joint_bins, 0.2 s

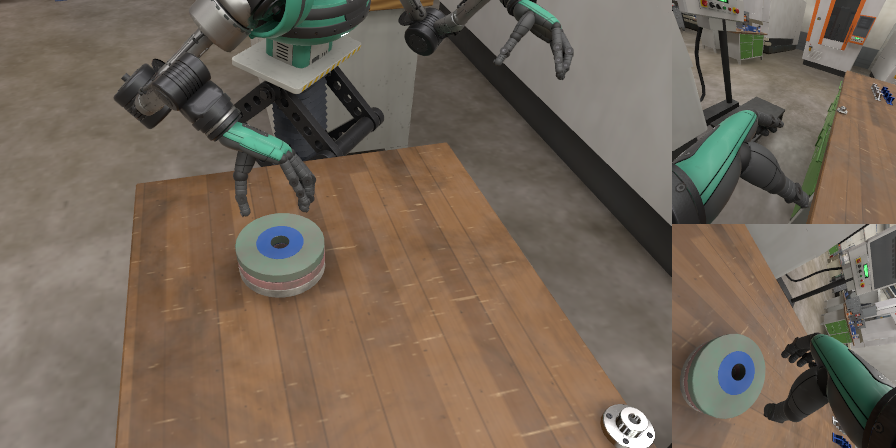R joints -33 33 71 127 85 -84 -66, 285 -508 149, 28 -29 -91, 74 67 1, 73, tips 15 3 124, 21 91 126, 5 91 125, -12 91 122, -28 93 108. L joints 27 21 -15 125 42 -73 52, 501 38 212, 7 -75 -66, -100 -1 -9, 96, tips 15 12 123, 21 -106 124, 4 -106 125, -13 -107 122, -28 -104 102. Torso joints 237. Camera 698 -986 678, -39 63 -67, 85 53 0

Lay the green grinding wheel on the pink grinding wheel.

128 132 139 121 135 120 124 196 128 128 128 128 128 128 128 128 128 128 128 128 128 128 128 128 128 128 128 128 128 128 255 128 128 128 128 128 128 128 128 128 128 128 128 128 128 128 128
